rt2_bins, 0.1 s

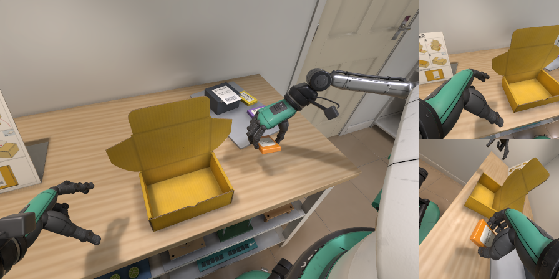R 369 -258 141, 0 0 -100, 47 89 0, 54, tips 16 8 124, 21 77 126, 4 77 125, -12 74 122, -27 73 109. L 455 219 187, -7 -57 -82, -97 24 -8, 96, tips 15 12 123, 24 -106 124, 6 -107 125, -10 -40 66, -21 -39 60. Base. Camera 152 179 614, 51 -48 -72, -66 -75 3

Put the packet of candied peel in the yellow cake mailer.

0 129 144 128 128 129 131 151 128 128 128 128 128 128 128 128 128 128 128 128 128 128 128 128 128 128 128 128 128 0 128 128 128 128 128 128 128 128 128 128 128 128 128 128 128 128 128 128
